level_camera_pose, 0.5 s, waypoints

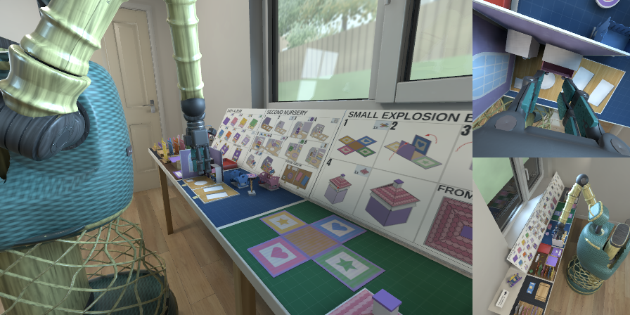R -141 235 803, 4 100 2, 48 0 -88, 36. Camera 304, -1 24 97, 100 5 0
R465559451504600502548500412036

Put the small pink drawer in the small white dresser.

R467559452504600502548500412032
